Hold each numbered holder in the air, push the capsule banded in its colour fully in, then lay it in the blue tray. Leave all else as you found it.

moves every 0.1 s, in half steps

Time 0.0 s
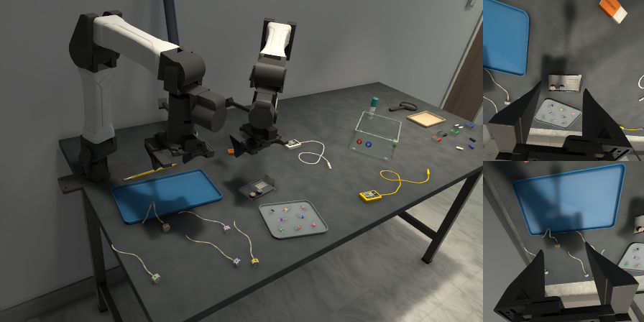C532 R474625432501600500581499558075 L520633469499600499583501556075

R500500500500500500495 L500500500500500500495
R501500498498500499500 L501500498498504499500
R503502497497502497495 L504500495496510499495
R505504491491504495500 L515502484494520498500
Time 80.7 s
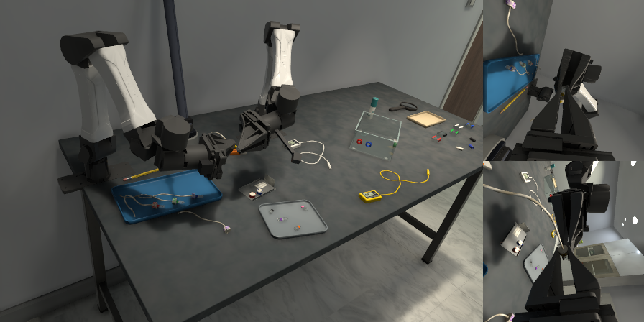C532 R511615450590509542510400500016 L511613447417511445496401485008

R557496394489568496500 L413500599508572515500
L416502598
hold
R552494405490562497500 L423502589510566514500
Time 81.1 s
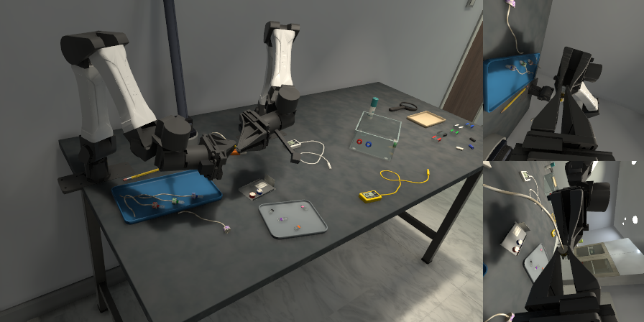C532 R511615450591509541510400500016 L511613447417512446495401486008

R541492427492548498500 L437502569509552511500
R529494452494532498500 L457502545506536508500
R515496477497516497500 L480502523505520504500
R500498500501502498500 L499502504503504503500
R493498510502496499500 L508500494502496501500
R489498515502492499500 L514500490500492500500
R490496514502492501500 L514498488500490500500
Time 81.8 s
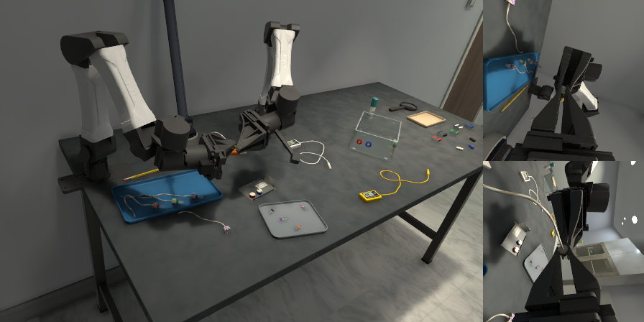C532 R511615451590508542509400499016 L512614447417512445495401485008

R490498512
L509498490
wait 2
R497500503500496500500 L503500497500496500500
R501500498500500500500 L498500499500500500514
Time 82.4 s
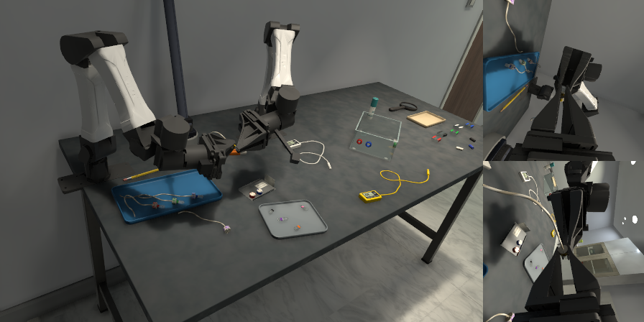C532 R510615451590508543509400499016 L512614447418512445496401485008

hold
R502498499 L500500500
hold
R501498498498500499500 L502500499
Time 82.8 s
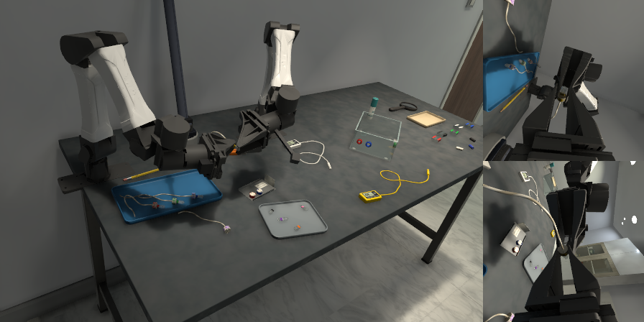C532 R510615451590508543509400499016 L511614447417512445496401485022

R496502499494496500500 L509502497503496497500
R490504497487492500500 L518502495506492494500
R482506499479484502500 L529506494514488490500
R472508502470478503500 L537510495524482484500
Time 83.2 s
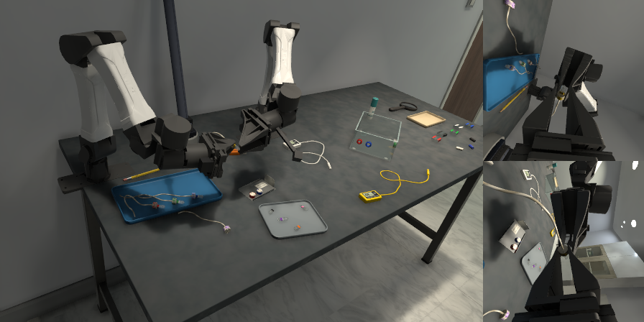C532 R510614450589509544508400506016 L514612446419514443494401484022

R465512506463472503500 L544520494532480483500
R459520512460468507500 L545532497540478479500
R455530518457466510500 L549546498546478479500
R451536523457466512500 L551556499549476477500
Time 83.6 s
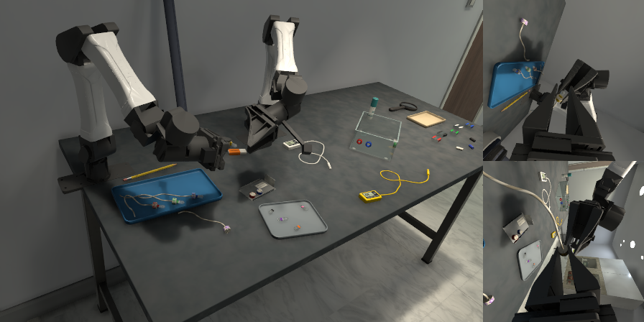C532 R507613449584519551505404527016 L519611444426527438489405472022

R448540528456464514500 L552560499551476478500
R445540529456464514500 L552562499551476478500
R445540529457464512500 L553562497549476477500
R445544529456466514500 L551562497549476477500
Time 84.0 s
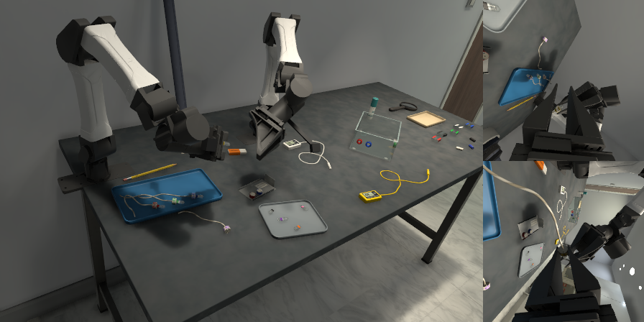C532 R503615452575532558501412548016 L526616441436545438485413453022

R446544527455466511500 L549562496548476479500
R448542526453466511500 L547562496550474480500
R451544525451466510500 L548562494548474479500
R453546523451466508500 L549562492548474479500
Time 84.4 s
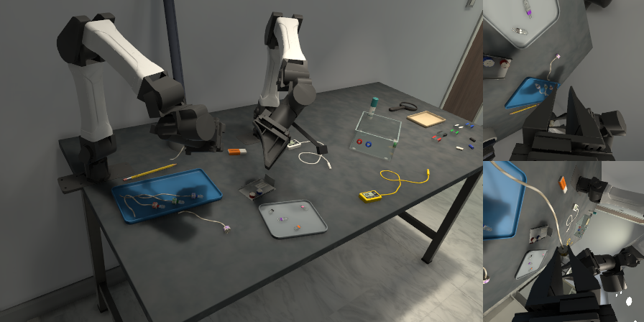C532 R497619456565546561494424565016 L531622438446561442483425436022

R456548522450468508500 L548560494548474479500
R461546517450468508500 L547560496546474479500
R464546514448468505500 L545558497546474479500
R470548510448470505500 L545560497546474479500
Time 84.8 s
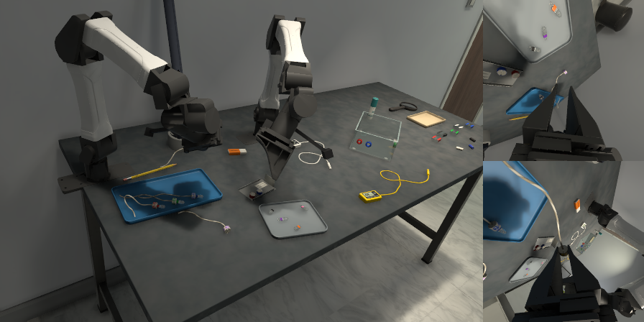C532 R493625460554560559484439578016 L537628434458575449485439422022

R475548507447470503500 L545560497544474478500
R480552504446470500500 L544558499544472478500
R482554503446470500500 L542558500544472478500
R485554500446470500500 L539556502544472478500
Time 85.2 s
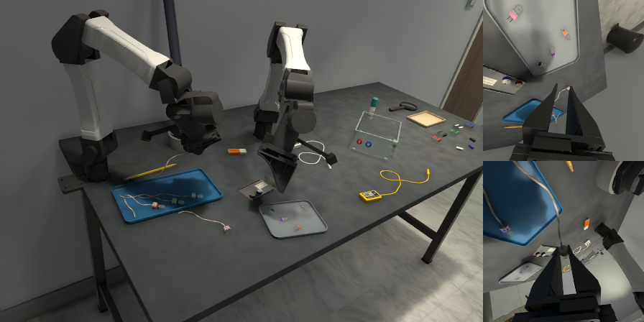C532 R489631464544573552472457586016 L542635430470586460489455412022

R490554497446472498500 L537558503544474478500
R494552494446472498500 L533558508544474478500
R496554493447472496500 L531558514545474476500
R499554491447472496500 L528554517545474476500
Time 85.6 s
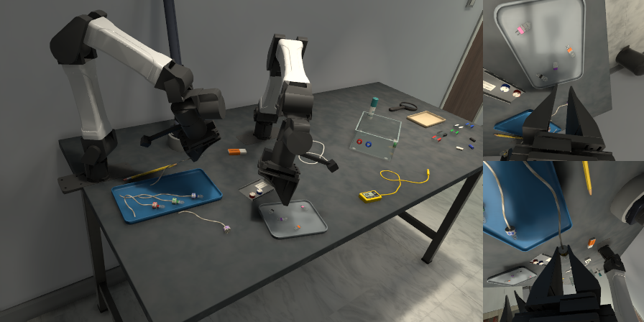C532 R487639466537584541459476588016 L545643427482595473494472404022

R501556490447472496500 L525552520544474478500
R504556487449474495500 L522548523542474477500
R505558485456478495500 L517544528539476481500
R507558483466484494500 L514536529534480483500
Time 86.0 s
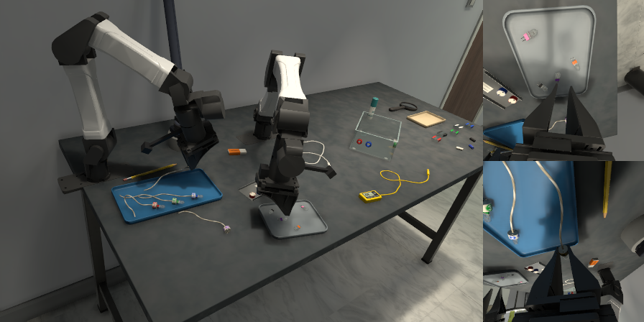C532 R485647467531591527447493584016 L547650427492599488502488401022

R510546482476490495500 L512524529527484487500
R515532486 L509514524
L509506519512492493500
L506504514
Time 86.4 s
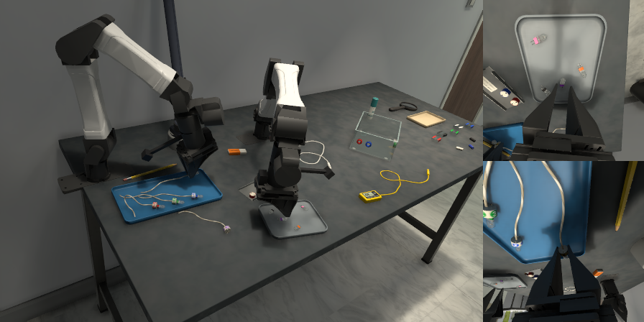C532 R485652465531593522445499583016 L548652429496600495507496400022

hold
hold
hold
R502504499499500498500 L502506501501498498500
R501506502499502498500 L501512498499498498500
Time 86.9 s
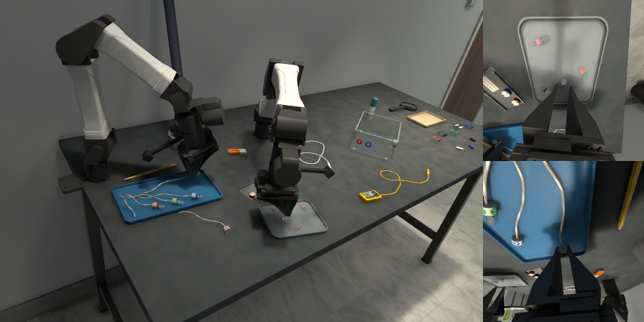C532 R486653465532592521445500583016 L548652429496600496507496400022

R503512503499504496500 L501518498497498497500
R505514504 L501522496
R508516502 L502520494
R510514503 L501516490
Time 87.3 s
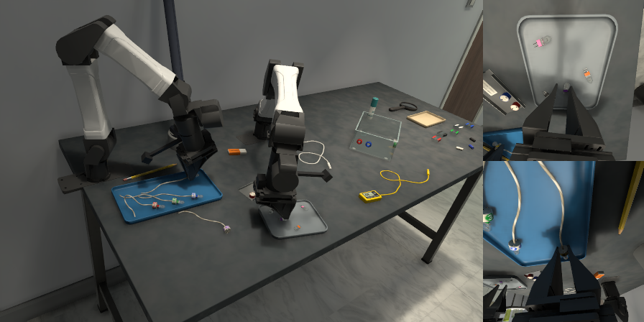C532 R485655466532592521445500584016 L548656430497600498507498400022

R510512501 L503512490
R508510500
hold
L502498492
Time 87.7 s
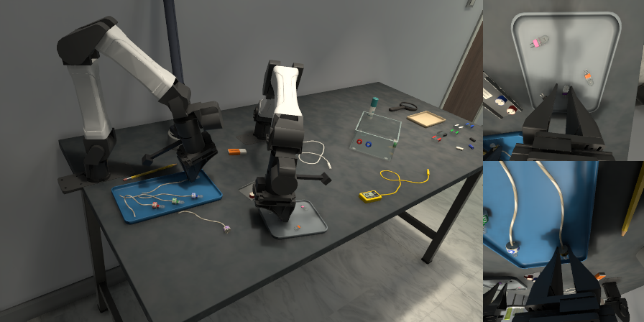C532 R486656466533592521446501584016 L548658430497600497507497400022

hold
R504502499501502498500
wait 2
L507498492497496497500
L511498491497496497495
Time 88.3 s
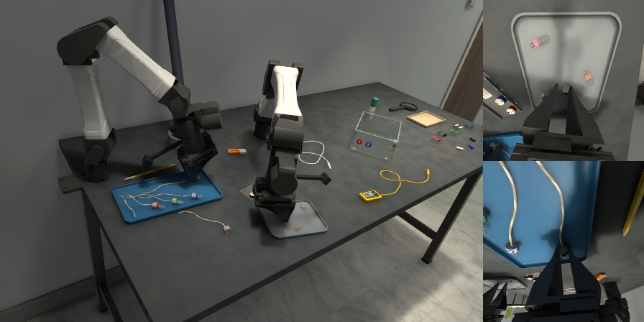C532 R486656466534592521446501584016 L548658430497600496508497400021

L511500491
L507504496499496498495
hold
hold
L502504501
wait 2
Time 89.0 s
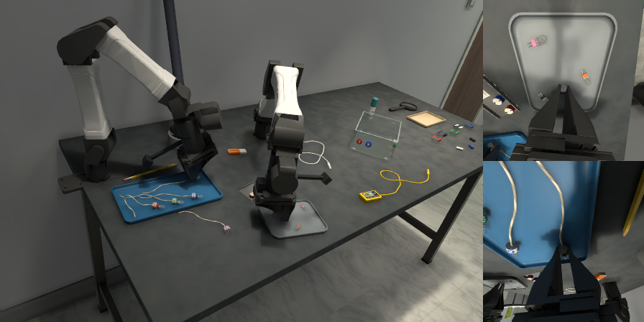C532 R486656466534592521446501584016 L548658429497600496508496400012

L506504502
hold
L506504502501498498500
L504504501
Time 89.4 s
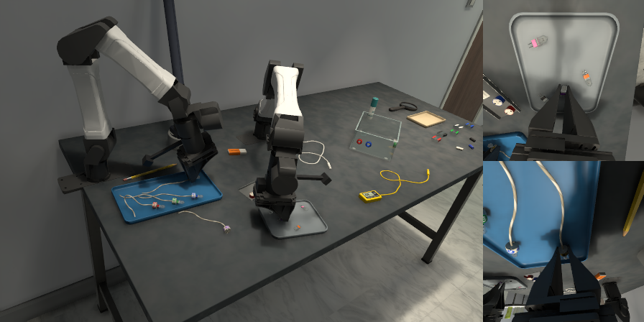C532 R486656466534592521446501584016 L549658430497600496509496400012

R502500501501502498510 L504506501501498498497
R502500501501502498507
L504506501501498498497
L504504501501498498497
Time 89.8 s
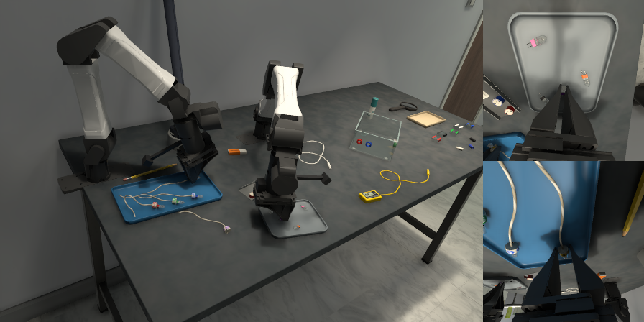C532 R486656466534592521446501584023 L549658430497600496509496400009

hold
hold
R502498499500502500507
R503484497500500500500
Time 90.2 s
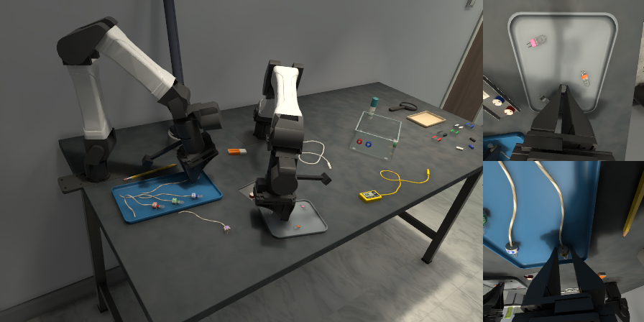C532 R486656466534592521446501584030 L549658430497600496509496400008

R502470492
R505456483501512502500
R504452472501526504500
R507456464502540507500 L503494505502498499500
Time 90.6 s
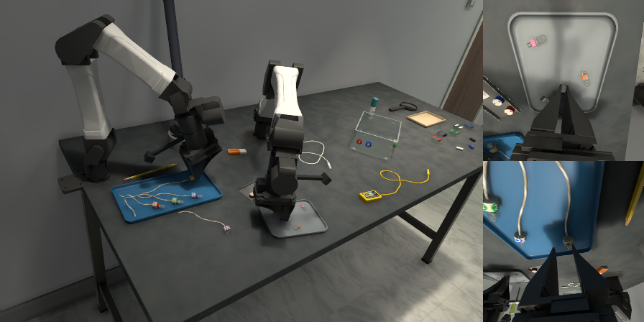C532 R489651464537591520449502586030 L549658430497600496509496400008

R508462459501552509500 L500482508502500499500
R510470453503558509500 L496464505498504501500
R514478448504560507500 L493450502488510505500
R518484443504562507500 L492442500479516508500
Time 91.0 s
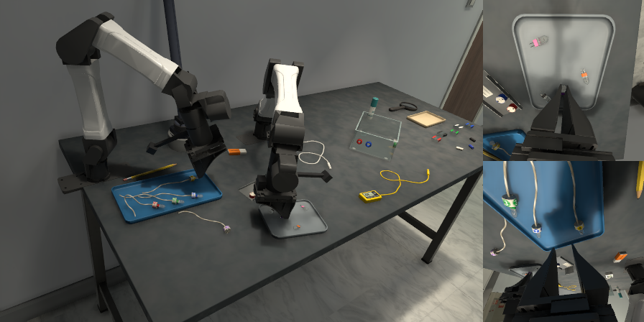C532 R492645457539591512470500595030 L548655430497600495508495400008

R522486440502562507500 L486446498471520512500
R526488435503562505500 L483452493466522515500
R529492432503562505500 L481454486462524516500
R530494430503560505500 L479454481460524515500
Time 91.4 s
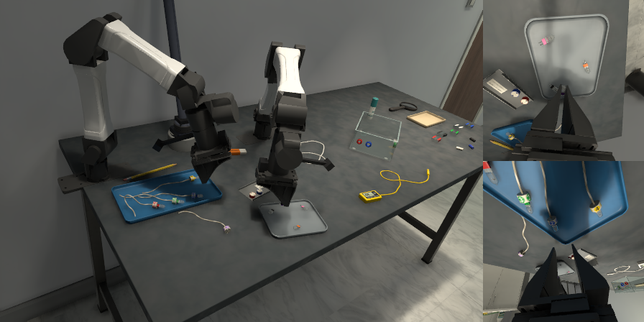C532 R496643448540592502498499600030 L547647433492598484501484401008

R532498430503560505500 L477454480458524514500
R532500430501560502500 L475454480457526516500
R530506430501560502500 L474452482455526516500
R530510430501562502500 L474452482455526516500
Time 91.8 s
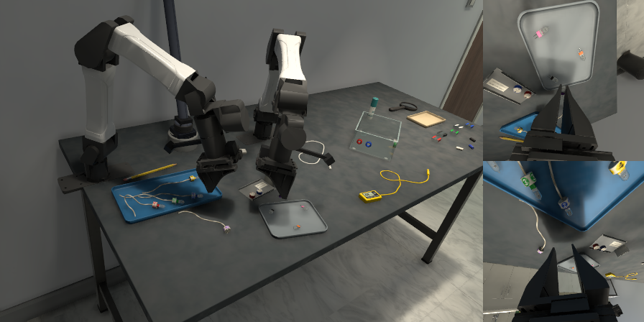C532 R502643437538592492525498597030 L545642434484594470494469405008

R530512430501562502500 L472450483455526516500
R531512434501562502500 L469450484455526516500
R527514437501562502500 L467448486455526516500
R526516443503562503500 L466448488456524514500
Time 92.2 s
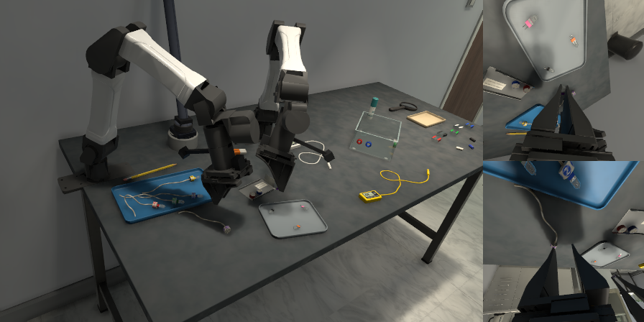C532 R507645427534592483550497587030 L542636435474586456487452413008

R522520448503562503500 L466446489456524514500
R518522453503562503500 L465446491456524514500
R512522460501562502500 L464446493456526514500
R508522467501562502500 L464444493455526516500
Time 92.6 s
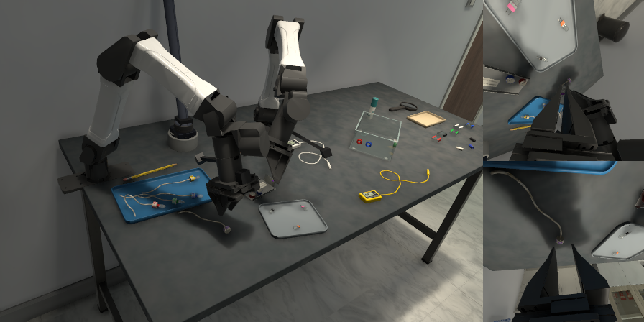C532 R511648420528593476571497570030 L539631436465576445483438424008

R504524472501560502500 L464442495455526516500
R503522482501554502500 L463440497455526516500
R501520490501546502500 L461440498456526514500
R499514496501534502500 L462440501456526514500
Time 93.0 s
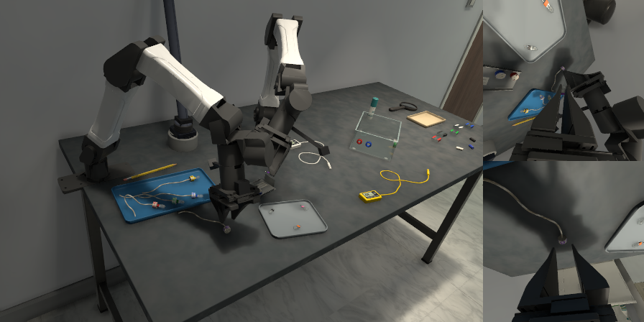C532 R512651417521593471586497551030 L535625438455564438481425437008

R499508498499524502500 L464442502457524512500
R496504499 L468446501461522511500
L473452500465520510500
L478460497
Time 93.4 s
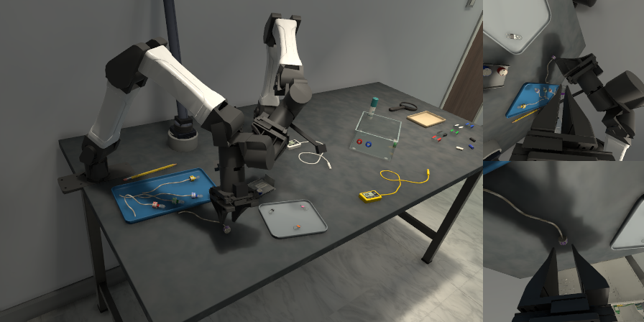C532 R513652416518593469590497543030 L531620439446551433481415451008

L482468497480512504500
hold
hold
hold
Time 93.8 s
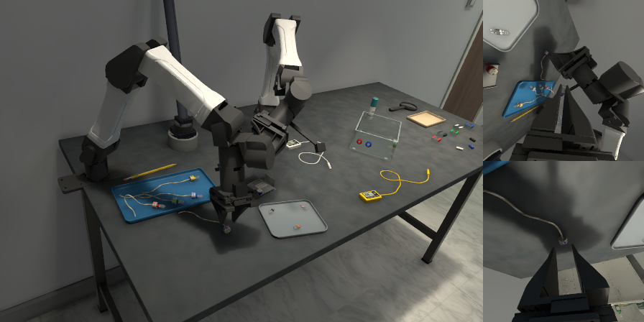C532 R513652416518593469590497543030 L529617439443546432481412457008

hold
R500508500500502500500
R504514501501500498500
R504524499
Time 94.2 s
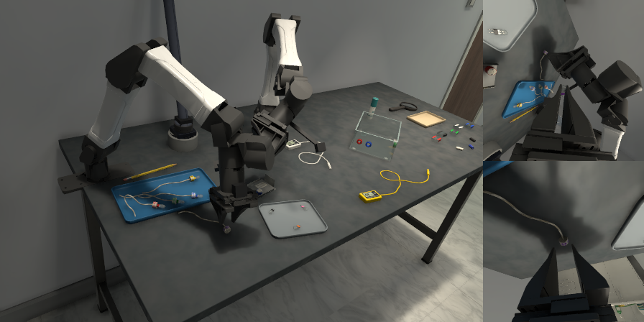C532 R512652417518593469590497543030 L529617439443545432480412458008

R506530500501498498500
R509530499
R509528499
R509522499
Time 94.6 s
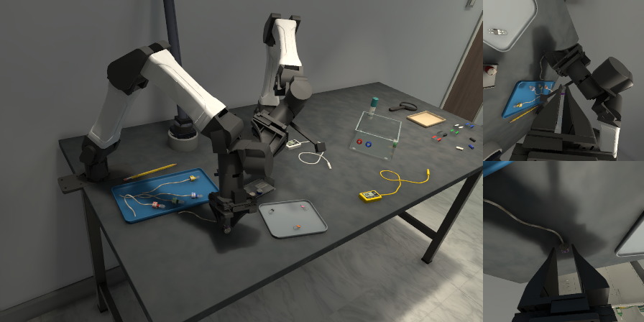C532 R512657417518594469590497543030 L529617439443545432480412458008

R509516499
hold
R507506498
hold
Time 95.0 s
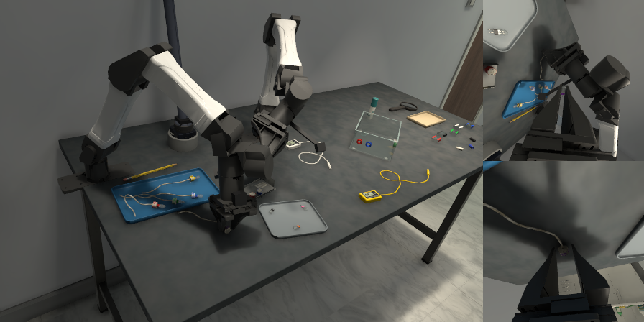C532 R513658416518593469590496543030 L529617439443545432480412458008

R504504499501498498500
R502504501501498498495
hold
R502504501501498498495
R504502501
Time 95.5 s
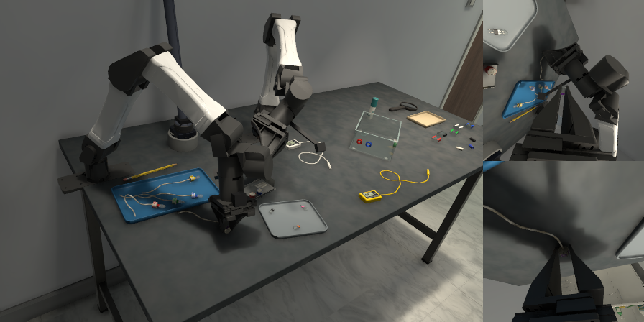C532 R513658416518593469590496543021 L529617439442545432480412458008

R504502501501498498495
hold
R506500502501498498495
hold
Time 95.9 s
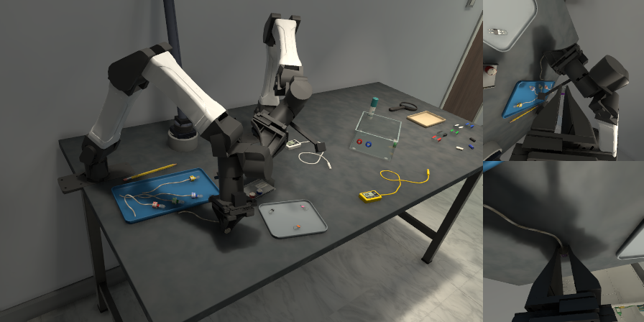C532 R513658416518593469590496543016 L529617439442545432480411458008

R504498501501498498495
R503486505500498500504 L498494499496502501500
R500470508502498499500 L500496500493502502500
R495446511509496492500 L499494502490504505500
R489428515515494484500 L498490501486506510500
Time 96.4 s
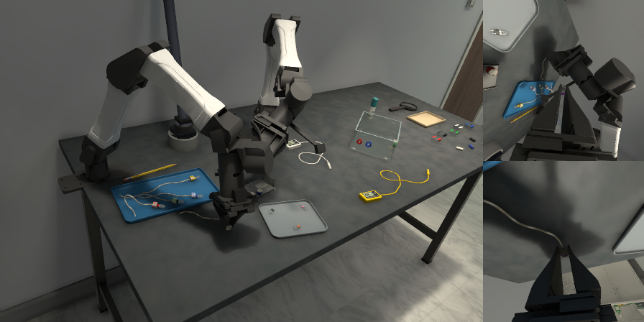C532 R513654416521593469590494543016 L530618440442544431481411458008

R489418524523490473500 L494480500481508513500
R491416529528486464500 L488472498477512514500
R490420539531484459500 L484464499473512515500
R492422546534482456500 L481458500473514515500
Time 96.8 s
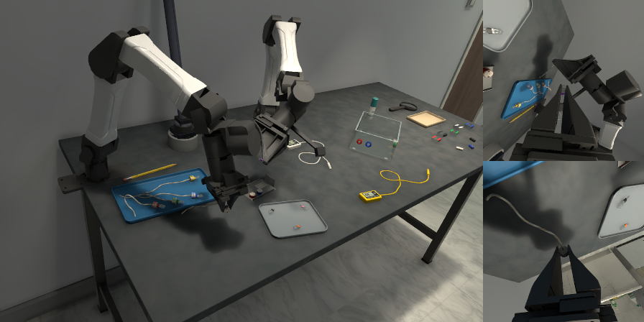C532 R510642419536591480586476544016 L529617440438536431484407465008

R496422553535482454500 L482454503471514514500
R500422556535482452500 L482450505471514514500
R500420561536482450500 L479450506471514514500
R498418562538484451500 L476448509471514514500
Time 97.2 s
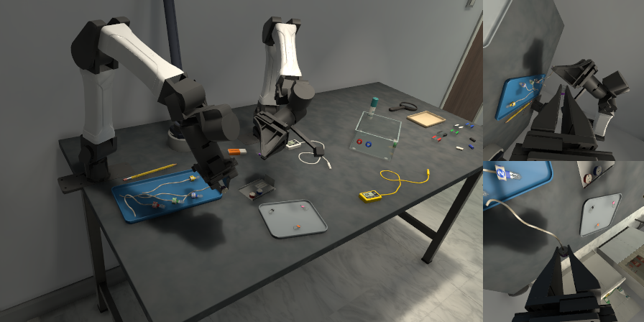C532 R508631425554584496577452543016 L527614441433526431488404476008

R497418564539484449500 L472448508471516514500
R495420563539484449500 L470446510471516514500
R495422563539484449500 L468446509471516514500
R497424564537484448500 L467448511471514514500
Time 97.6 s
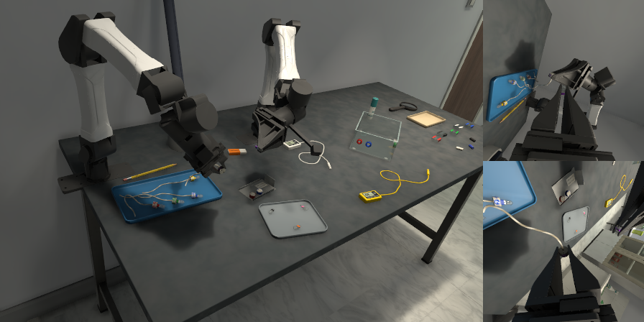C532 R506622433571570512562431537016 L524609443428514433493401487008

R498424562537484448500 L465448510473514515500
R498424560537484448500 L465450510473514515500
R501426557537484448500 L466450508471512514500
R504428556535484446500 L466452508471512514500
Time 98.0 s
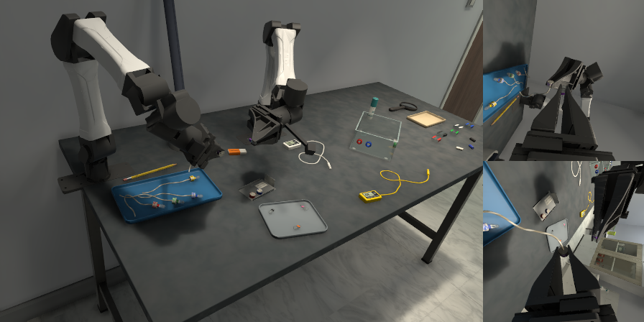C532 R504614441582551526544415528016 L519605444423503436498400497008

R506430554535484446500 L469454507471510514500
R508432549533482445500 L470454508471510514500
R512432543533482445500 L475458507473508513500
R516434538531484445500 L479464508476506509500
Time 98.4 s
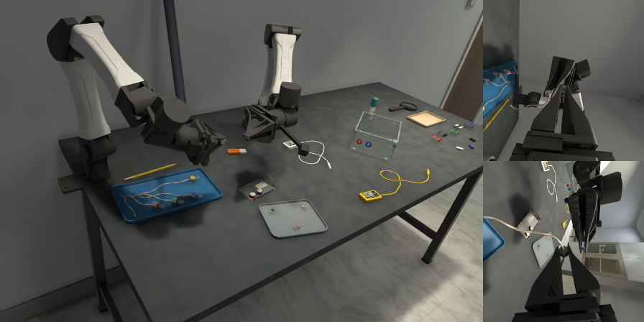C532 R504610448588528538525404514016 L515602444421493439504400506008

R518436531530484444500 L485470508481504507500
R522438525527486446500 L492476506
R522440517522488448500 L497482503491502503500
R517440513517492451500
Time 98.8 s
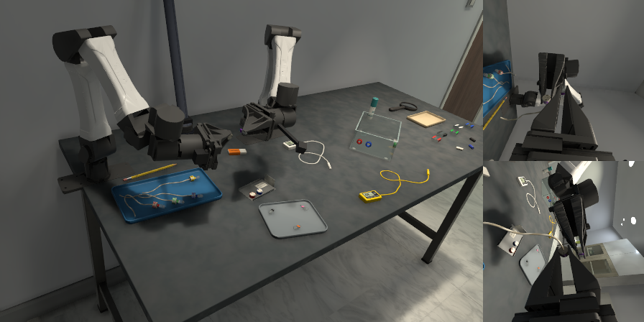C532 R508608451589506544507400498016 L514600445420488441506401513008

R510442509508494459500
R501450509504496468500
hold
hold
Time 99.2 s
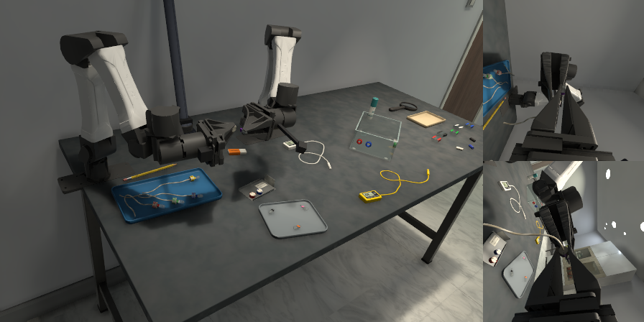C532 R509602452589492546494400495016 L514599445420487441506401513008

hold
hold
hold
R502498501 L498500501
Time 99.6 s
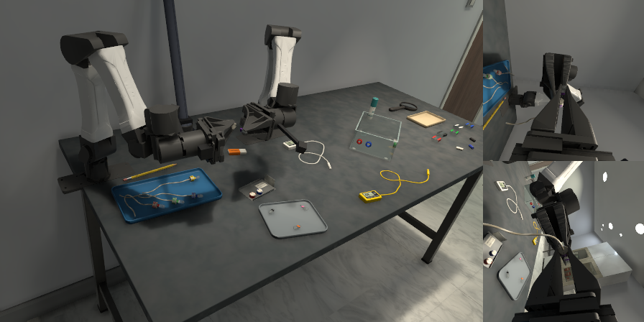C532 R508601452588490546492400495016 L514599445420487441506401513008

R503500497502498501500 L499500504500504500500
R504500495 L497502503498506499500
R504498495 L496502505
L494500506496508499500
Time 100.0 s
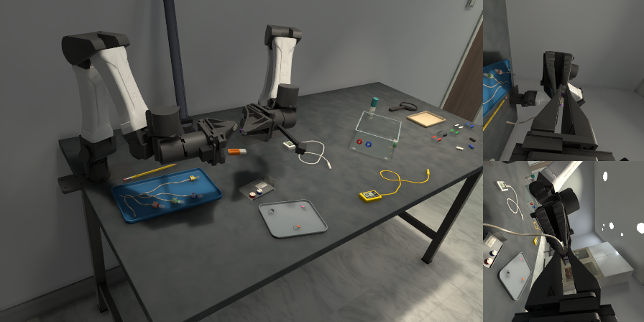C532 R509602451588491546492400495016 L514600445420487442506401513008

L494496506
R500496500 L494496506496506501500
hold
hold
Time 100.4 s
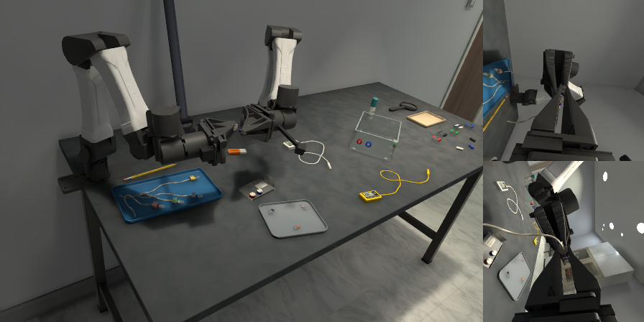C532 R509602451588491546492400495016 L513600445419487443506401514008

hold
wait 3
R501496498497502497500
R503498497493504496500
R506498495492506493500
